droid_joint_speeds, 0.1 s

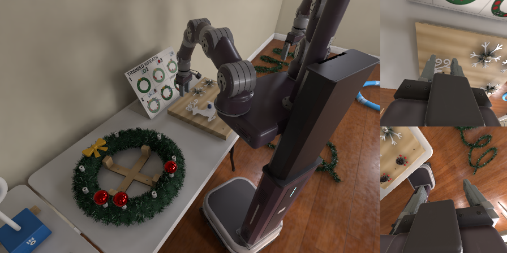R joints 45 9 40 94 0 36 -45, 317 -441 1065, 0 0 -100, 0 -100 0, 94. L joints -10 68 15 61 0 36 33, 550 106 871, -1 0 -100, 40 -92 -1, 40. Torso joints 831. Base. Camera -402 647 1652, 61 -37 -70, -52 -86 0

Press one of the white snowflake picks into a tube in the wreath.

[-0.01, -0.03, 0.01, 0.03, 0.00, -0.01, 0.01, 0.00, 0.01, -0.02, 0.01, 0.02, 0.01, -0.02, -0.02, 0.58, 0.000, 0.160, -0.139, -0.34]
